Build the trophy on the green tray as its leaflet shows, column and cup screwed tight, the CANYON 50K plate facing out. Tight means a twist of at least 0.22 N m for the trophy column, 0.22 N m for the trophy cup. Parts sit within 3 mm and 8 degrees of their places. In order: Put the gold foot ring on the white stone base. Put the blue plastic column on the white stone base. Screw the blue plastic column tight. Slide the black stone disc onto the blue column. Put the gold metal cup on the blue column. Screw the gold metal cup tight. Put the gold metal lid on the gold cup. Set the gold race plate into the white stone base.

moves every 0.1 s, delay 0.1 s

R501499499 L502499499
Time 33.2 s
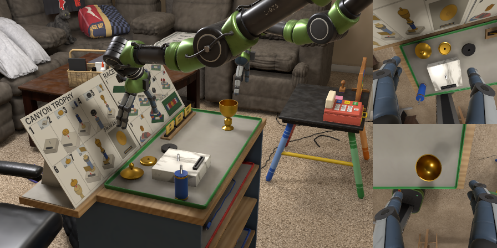C524 R545660684497600502529499596126t500425646i512574647m488574647e608594634 L456658607498600502566500575126t500575645i512426647m488426647e515583544

B503497505
B511488518
B522478536
B532468551
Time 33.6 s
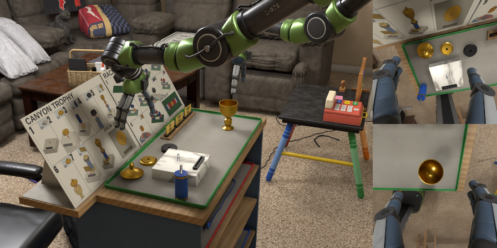C524 R537659685497600502524498597126t500425646i512574647m488574647e602594639 L452657603498600502562500579126t500575645i512426647m488426647e514582545

B538462560
B541460564
B541461564
B536465558
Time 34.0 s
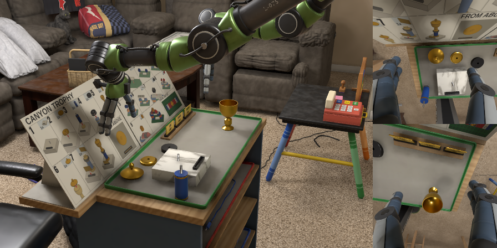C524 R507661692497600501506499600126t500425646i512574647m488574647e579593656 L438658595498600501546500589126t500575645i512426647m488426647e510582547

B528473546
L503497494 B517483529
hold
hold
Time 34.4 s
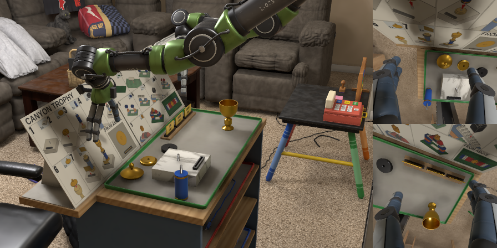C524 R491661690497600501496499600126t500425646i512574647m488574647e568595662 L432659588498600501538500593126t500575645i512426647m488426647e509583547

hold
hold
hold
hold
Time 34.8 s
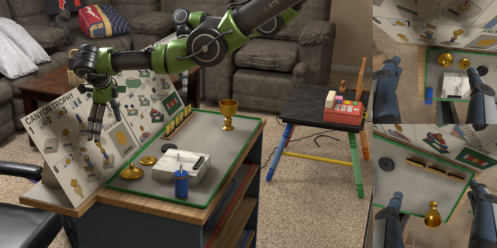C524 R492660689496600501496499600126t500425646i512574647m488574647e567594662 L433658587497600501538500593126t500575645i512426647m488426647e509582547

hold
hold
hold
hold
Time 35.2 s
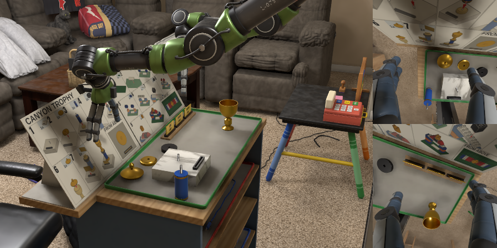C524 R491660690497600501496499600126t500425646i512574647m488574647e567594662 L432658588498600501538500593126t500575645i512426647m488426647e509582548

hold
hold
hold
R501502500 L502502500e497499501
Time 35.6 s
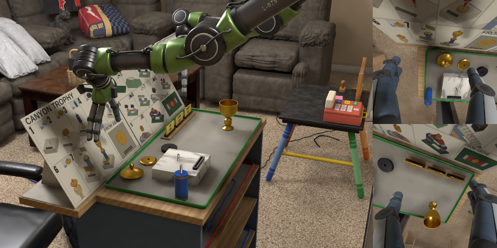C524 R492660690496600501496499600126t500425646i512574647m488574647e567594662 L433658588498600501538500593126t500575645i512426647m488426647e509582547

R502509499e498507501 L502508499e497506501
R502518499e497515501 L503518499e497514501
R502526499e497521502 L502525499e495518501
R501529499e496523502 L502529499e495519502
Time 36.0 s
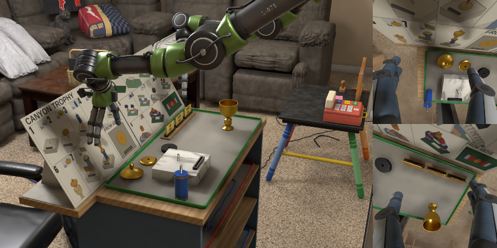C524 R492666690496600501496499600126t500425646i512574647m488574647e567599662 L433664588498600501538500593126t500575645i512426647m488426647e509587547

R501528500e497523502 L501528500e495519501
R501523500e497523501 L502523499e498523501
R501514499e498518501 L502513499e499519500
R502505499
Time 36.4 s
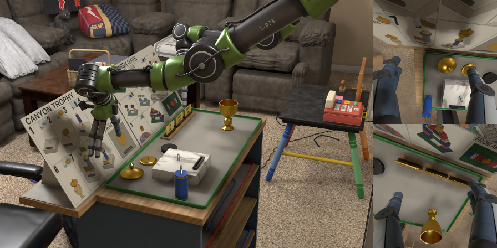C524 R492675690497600501496499600126t500425646i512574647m488574647e567608662 L432672588498600501538500593126t500575645i512426647m488426647e509596547

hold
hold
hold
hold
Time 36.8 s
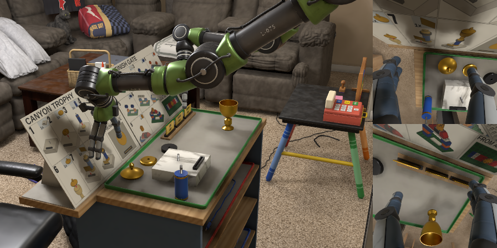C524 R492675690496600501496499600126t500425646i512574647m488574647e568609662 L433672587498600501538500593126t500575645i512426647m488426647e509597547

Rt500502500i500498500m500498500 L505501504500498500500t500497500i500503500m500503500
Rt500511500i500489500m500489500 L510503509500496500500t500489500i500511500m500511500
Rt500512500i500488500m500488500 L520508518500491500500t500488500i500512500m500512500
Rt500511500i500489500m500489500 L528512526500487500500t500489500i500511500m500511500
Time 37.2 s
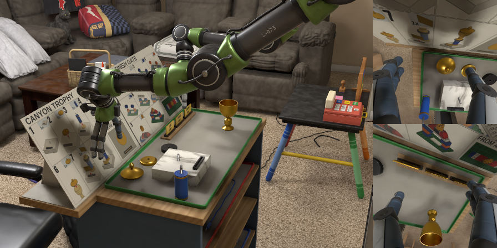C524 R492675690496600501496499600114t500434646i512565647m488565647e568609662 L435674590498600501534500594114t500566646i512435647m488435647e512601548

Rt500510499i500490499m500490499 L537518535500482499500t500489500i500511500m500511500
Rt500511500i500489500m500489500 L541521540500480499500t500489500i500511500m500511500
Rt500511500i500489500m500489500 L543524543500478499500t500489500i500511500m500511500
Rt500512500i500488500m500488500 L542526542500478499500t500489500i500511500m500511500
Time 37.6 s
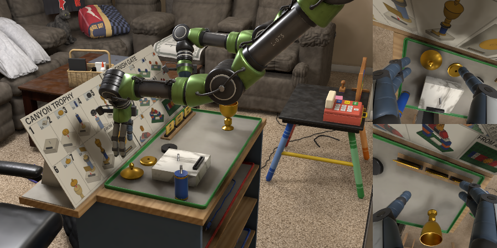C524 R492675690496600501496499600089t500446646i512552647m488552647e568609662 L448681603499600500511500599089t500554646i512448647m488448647e526612551

Rt500511500i500489500m500489500 L539528538500479499500i500506500m500506500
Rt500511500i500489500m500489500 L533529532501482500500t500499500i500502500m500502500
Rt500503500i500498500m500498500 L524526523501487500500t500494500i500505500m500505500
Rt500514498i500489499m500489499 L516521515501491500500t500483498i500513499m500513499
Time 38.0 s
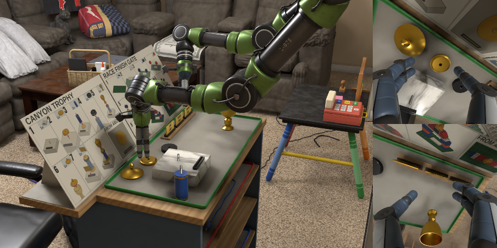C524 R492675690496600501496499600066t500458646i512541647m488541647e568608662 L460691615500600500489500599077t500547646i512454647m488454647e535618554

Rt500501500i500499500m500499500 L509514507t500496500i500503500m500503500
Rt500514498i500489499m500489499 L504508502t500504500i500498500m500498500
Rt500498500i500500501m500500501
Ri500500501m500500501
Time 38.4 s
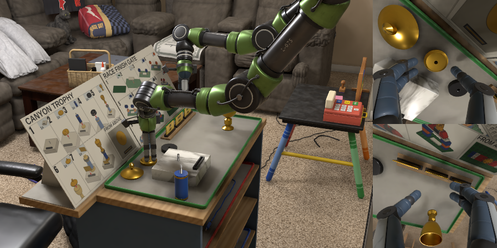C524 R492675690496600501496499600050t500467645i512534646m488534646e568608662 L462695617500600500485500599071t500544646i512457647m488457647e536618555

Rt500495501i500503500m500503500 L501499499
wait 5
R501498498 L501498499
R502498498
R502498498
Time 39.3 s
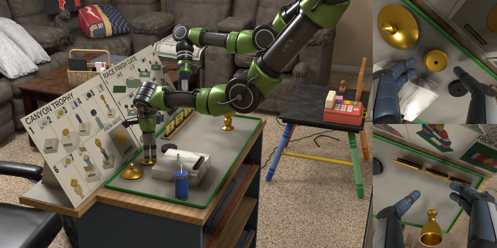C524 R492675690496600501496499600058t500462646i512537646m488537646e568608662 L462695617500600500485500599074t500546646i512456647m488456647e536618555

hold
hold
L501499499
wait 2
L501502499
L500505499
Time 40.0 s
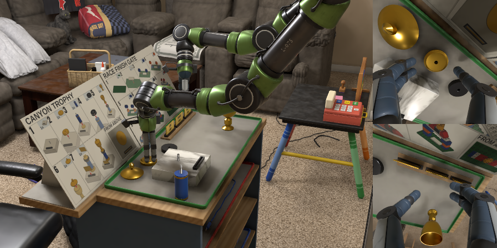C524 R492675689496600501496499600058t500462646i512537646m488537646e568609662 L462695617500600500485500599074t500546646i512456647m488456647e536618555

L500509500
L499512500
L500514500
L500512500
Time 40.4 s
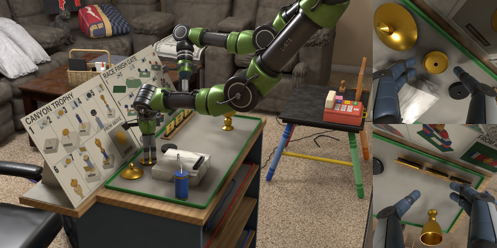C524 R492674689496600501496499600058t500462646i512537646m488537646e568609662 L462698617500600500485500599074t500546646i512456647m488456647e535617556

L501508499
L501505499
hold
hold
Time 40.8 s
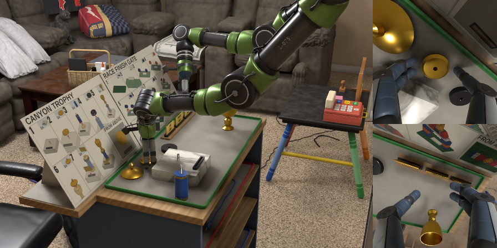C524 R492674689496600501496499600058t500462646i512537646m488537646e568609662 L461701617500600500485500599074t500546646i512455647m488455647e533616556

hold
Li500499500
Lm500499500
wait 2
Lt500495500i500505500m500505500
hold
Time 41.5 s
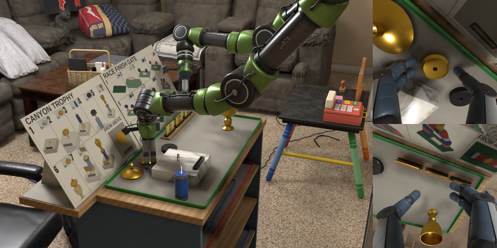C524 R492674689496600501496499600058t500462646i512537646m488537646e568609662 L461701617500600500485500599074t500546646i512455647m488455647e533615557

hold
Lt500495500i500505500m500505500
Lt500495500i500505500m500505500
Lt500495500i500505500m500505500
Lt500495500i500505500m500505500
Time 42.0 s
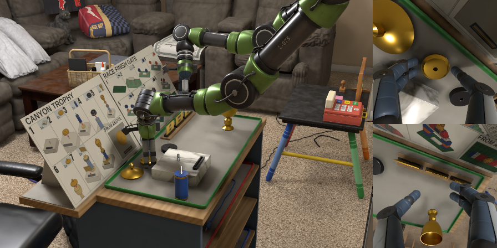C524 R492674689496600501496499600058t500462646i512537646m488537646e568609662 L461701617500600500485500599062t500540646i512460646m488460647e533615557

Lt500495500i500505500m500505500
Lt500495500i500505500m500505500
Lt500495500i500505500m500505500
Lt500495500i500505500m500505500
Lt500500499i500499500m500501500
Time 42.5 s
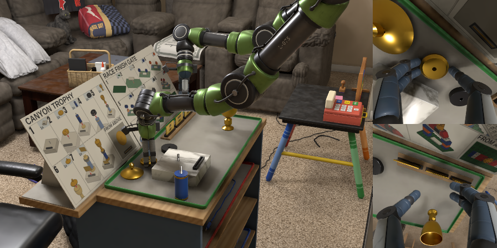C524 R492674689496600501496499600058t500462646i512537646m488537646e568609662 L461701617500600500485500599053t500535645i512465646m488466646e533616557

Lt500493498i500504499m500504499
Lt500487497i500509499m500509499
Lt500482496i500513498m500513498
hold
L502499499i500514498m500514498
L502497499
L502491499
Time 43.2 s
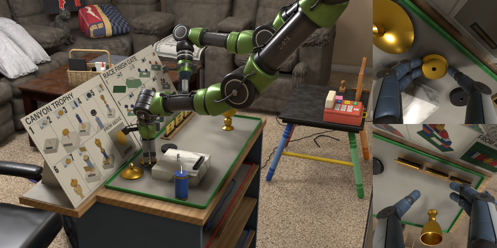C524 R492675689496600501496499600058t500462646i512537646m488537646e568609662 L462701617500600500485500599050t500533645i512466646m488467647e534616556

L503482498500501500500
L507470495500504500500
L513458491500508501500
L524452485500511500500
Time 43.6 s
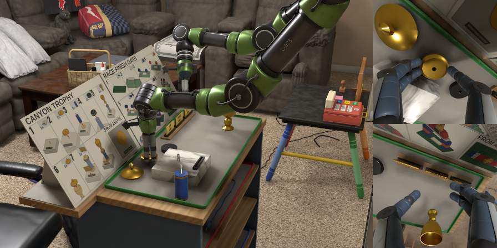C524 R492675690496600501496499600058t500462646i512537646m488537646e568609662 L463693616500600500489500599050t500533645i512466646m488467647e538619553

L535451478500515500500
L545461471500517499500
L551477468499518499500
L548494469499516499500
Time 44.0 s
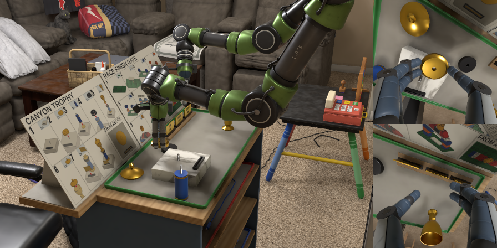C524 R492674689496600501496499600058t500462646i512537646m488537646e568609662 L477679607499600500508500600050t500533645i512466646m488467647e550627545

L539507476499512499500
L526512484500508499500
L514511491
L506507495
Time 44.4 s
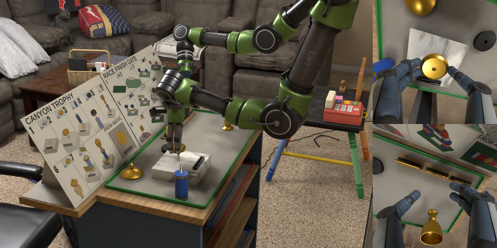C524 R492674689496600501496499600058t500462646i512537646m488537646e568609662 L487681601500600500519500598032t500523643i512474645m488474645e559630540

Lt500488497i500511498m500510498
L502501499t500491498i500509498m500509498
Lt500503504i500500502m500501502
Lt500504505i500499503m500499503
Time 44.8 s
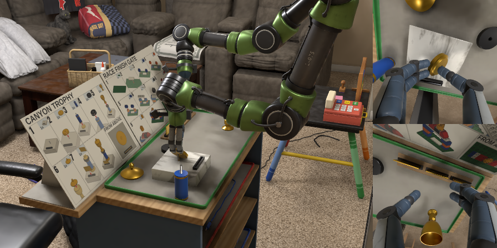C524 R492674689496600501496499600058t500462646i512537646m488537646e568609662 L487682600500600500519500598012t500513641i512484644m488484644e559631540

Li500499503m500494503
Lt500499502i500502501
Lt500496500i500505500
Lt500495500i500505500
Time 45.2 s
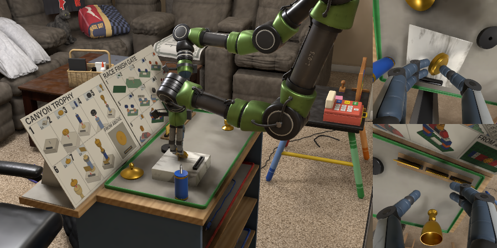C524 R492675689496600501496499600058t500462646i512537646m488537646e568609662 L488682600500600500519500598019t500517646i512482647m488479647e559631540

Lt500495500i500505500
Lt500495500i500499500
Lt500513500i500490500m500497500
Lt500525499i500479499m500489500
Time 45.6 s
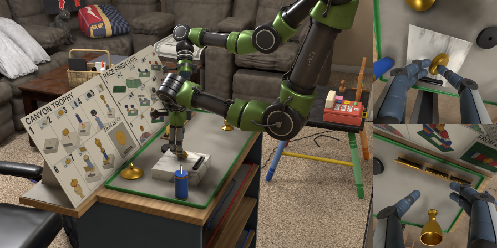C524 R492674689496600501496499600058t500462646i512537646m488537646e568609662 L488682600500600500519500598015t500513646i512483647m488478647e559631540

Lt500536498i500472499m500481500
Lt500525499i500477499m500479500
Lt500513500i500487500
Lt500503501i500495500
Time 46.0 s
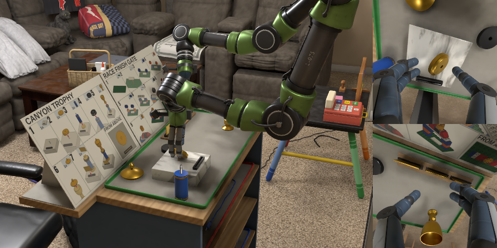C524 R492674689496600501496499600058t500462646i512537646m488537646e568609662 L488682600500600500519500598072t500547645i512456646m488458647e559631540

hold
Lt500499500
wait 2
L501498499
L501497499
L501494499
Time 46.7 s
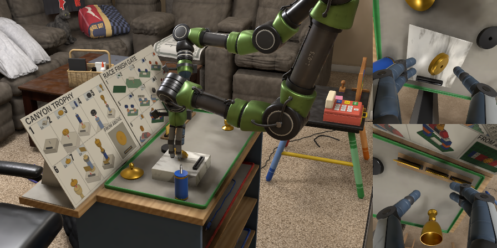C524 R492674689496600501496499600058t500462646i512537646m488537646e568609662 L488682600500600500519500598074t500546646i512455647m488455647e559631540

L501491499
L501488499
L500485500
L500484500
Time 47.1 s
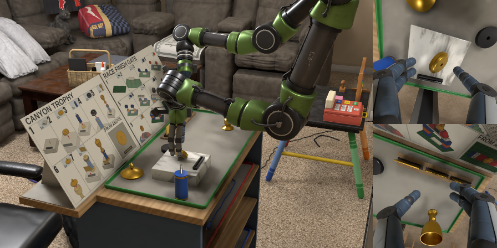C524 R492674689496600501496499600058t500462646i512537646m488537646e568609662 L488680600500600500519500598074t500546646i512455647m488455647e559631540

L500485500
L501487499
L501491499
L501494499
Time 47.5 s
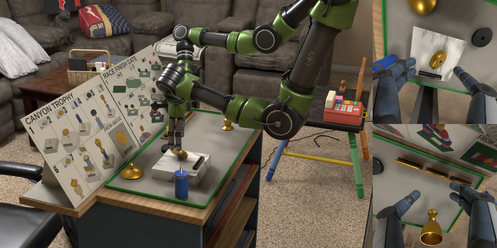C524 R492675689496600501496499600058t500462646i512537646m488537646e568609662 L487675600500600500519500598074t500546646i512455647m488455647e559630540

hold
hold
hold
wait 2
R498499494500498502500t500493500i500507500m500507500 L498495497500500502500t500507500i500493500m500493500
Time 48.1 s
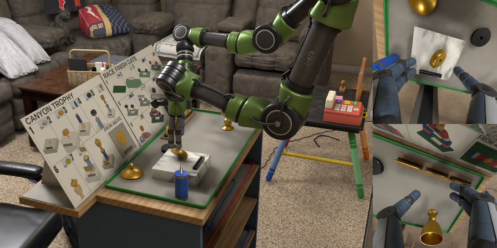C524 R492674689496600501496499600058t500462646i512537646m488537646e568609662 L488674600500600500519500598074t500546646i512455647m488455647e558630540

R493499486499495504500 L495488493501500504500
R487499471498490508500 L489477487502500508500
R482499457497485512500 L483466481502500512500
R481500442495481515500 L478456476503500515500
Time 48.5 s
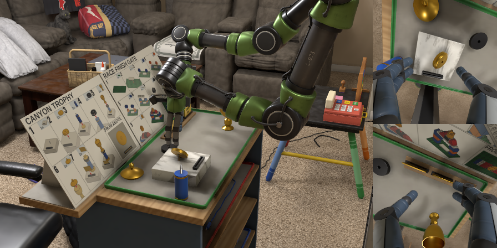C524 R489675684491600499489500599070t500456646i512543647m488543647e568609661 L485669598494600501519500598087t500552646i512449647m488449647e559631539

R483501431493478517500 L474449472503501518500
R488501425491476518500 L472445470503501519500
R494502422490475518500 L471444470503501519500
R501503422488475517500 L471443470503500519500
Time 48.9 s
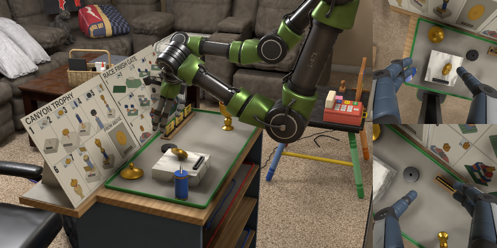C524 R482675657471594484460503591071t500455646i512544646m488544646e571616650 L473649587471595506520500598087t500553646i512449647m488448647e559631536

R506505423487475516500 L471444471503500520500
R512506424486475515500 L471444470503500520500
R517508426485476514500 L470445470504500520500
R522510431485477513500 L470445469504500520500
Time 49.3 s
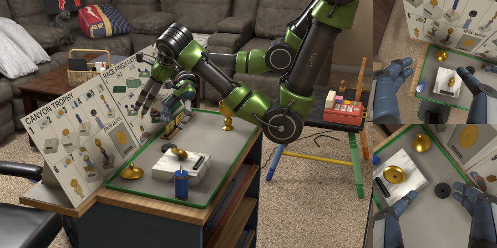C524 R483677633463585464436505577071t500455646i512544646m488544646e575620644 L464632579452587510521500598087t500553646i512449647m488448647e557631535

R523511438485479511500 L469446469504500520500
R520512451488483508500 L468448468503500520500
R515511464491488505500 L467450468503500520500
R509508478495493503500 L468456468503500518500
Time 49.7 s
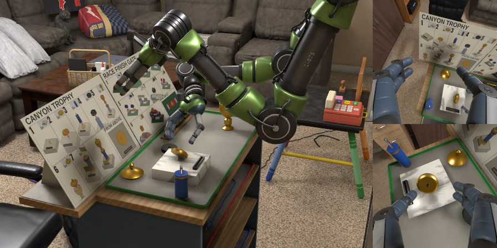C524 R490680612464573442419507559071t500455646i512544646m488544646e579623638 L452613568433573514521500598087t500553646i512449647m488448647e551629532

R504505489 L471462471503500516500
L478473477502500512500
L486482485501500509500
R501499500 L493490492501500505500
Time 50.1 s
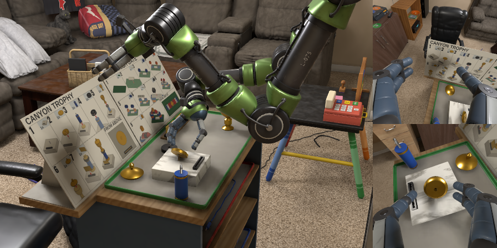C524 R491682607465571439417507555071t500455646i512544646m488544646e579623637 L441601558421559517521500598087t500553646i512449647m488448647e544627529

R501499500
hold
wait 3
L502499501
R501500501 L502499502
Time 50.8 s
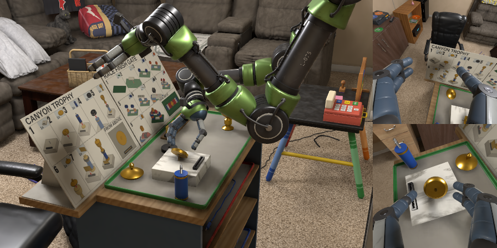C524 R491682607465571439417507555071t500455646i512544646m488544646e579623637 L440600557420557517521500598087t500553646i512449647m488448647e544626528

hold
hold
R502499501
hold
hold
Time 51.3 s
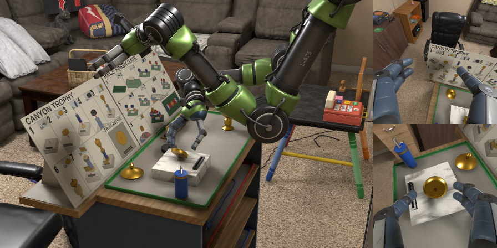C524 R491683608465571439417507555071t500455646i512544646m488544646e578622637 L440600558420557517521500598087t500553646i512449647m488448647e544626528

R500501499
R499503497
R498506495501500499500
R498508493
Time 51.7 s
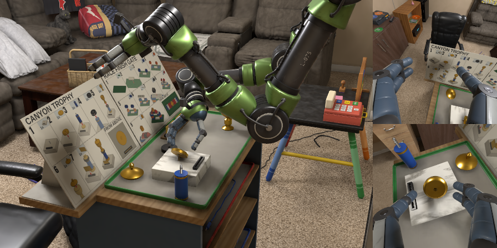C524 R491683607465571439417507555071t500455646i512544646m488544646e578622637 L440599558420557517521500598087t500553646i512449647m488448647e544626528

R497509493502500499500
R497509493
R498506495
R499503497
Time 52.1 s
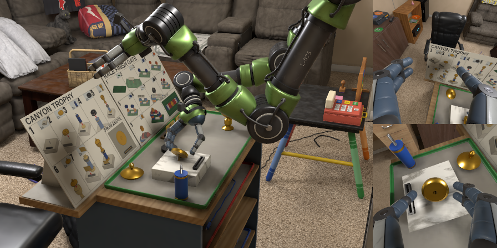C524 R489687605466572440417507555071t500455646i512544646m488544646e575621636 L440600558420557517521500598087t500553646i512449647m488448647e544626528

R501501498
R501500499
hold
hold
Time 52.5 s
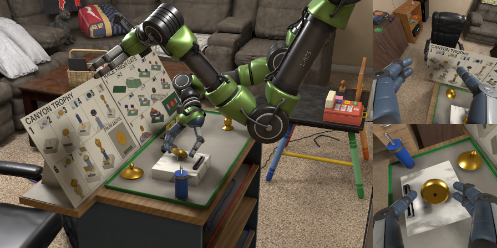C524 R489687604466573440417507555071t500455646i512544646m488544646e574620636 L440600558420557517521500598087t500553646i512449647m488448647e544626528

hold
Rt500505500i500495500m500495500
hold
Rt500505500i500495500m500495500
Rt500505500i500495500m500495500
Rt500505500i500495500m500495500
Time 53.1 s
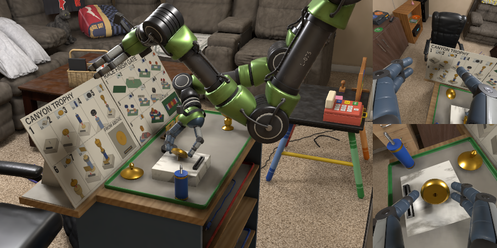C524 R489687604466573440417507555062t500460646i512539646m488539646e574620636 L440600558420557517521500598087t500553646i512449647m488448647e544626528

Rt500505500i500495500m500495500
Rt500505500i500495500m500495500
Rt500502500i500495500m500495500
Rt500500499i500495500m500501500
Rt500506499m500496500
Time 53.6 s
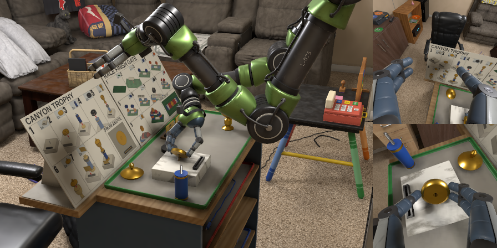C524 R489687604466573440417507555053t500464646i512534647m488534647e574620636 L440600558420557517521500598087t500553646i512449647m488448647e544626528

Rt500514497i500493498m500492498
Rt500519496i500489498m500487498
R501498500i500488497
R501496501i500486497m500486497
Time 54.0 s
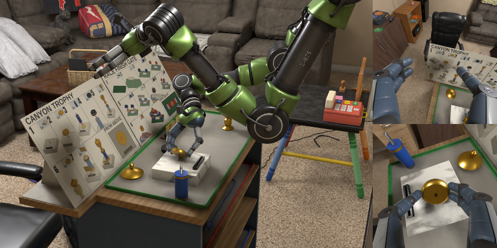C524 R489687604466573440417507555050t500467645i512533647m488534647e574620636 L440600558420557517521500598087t500553646i512449647m488448647e544626528

R501494500501502499500
R501492499503504497500
R501491498506509493500
R501490497509514489500
